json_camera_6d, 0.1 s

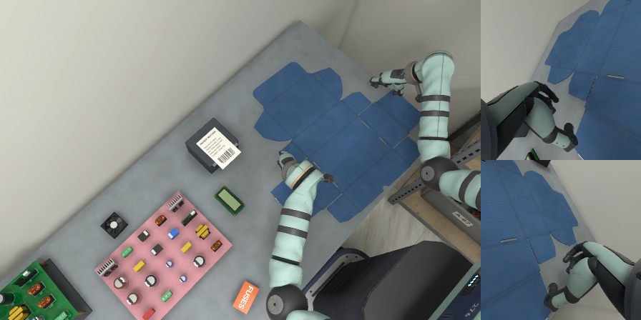R 459 -219 1176, 12 33 93, -88 -40 26, 30, tips 13 10 91, 13 69 91, 5 37 62. L 133 37 1084, -1 44 90, 31 86 -42, 30, tips 13 -10 91, 13 -69 91, 6 -36 62. Base. Camera 1096, 0 -33 -94
{"right": {"position": [0.459, -0.219, 1.176], "rotation": [-0.463, 0.852, -0.244, -0.877, -0.403, 0.261], "gripper": 0.030, "thumb": [0.013, 0.010, 0.091], "index": [0.013, 0.069, 0.091], "middle": [0.005, 0.037, 0.062]}, "left": {"position": [0.133, 0.037, 1.084], "rotation": [0.952, -0.268, 0.146, 0.305, 0.857, -0.416], "gripper": 0.030, "thumb": [0.013, -0.010, 0.091], "index": [0.013, -0.069, 0.091], "middle": [0.006, -0.036, 0.062]}, "base": [0.000, 0.000, 0.000]}

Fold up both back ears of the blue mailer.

{"right": {"position": [0.455, -0.216, 1.195], "rotation": [-0.465, 0.852, -0.241, -0.876, -0.405, 0.261], "gripper": 0.030, "thumb": [0.013, 0.010, 0.091], "index": [0.012, 0.069, 0.091], "middle": [0.005, 0.036, 0.062]}, "left": {"position": [0.133, 0.039, 1.105], "rotation": [0.952, -0.268, 0.146, 0.305, 0.856, -0.417], "gripper": 0.030, "thumb": [0.013, -0.010, 0.091], "index": [0.012, -0.069, 0.091], "middle": [0.006, -0.036, 0.062]}, "base": [0.000, 0.000, 0.000]}
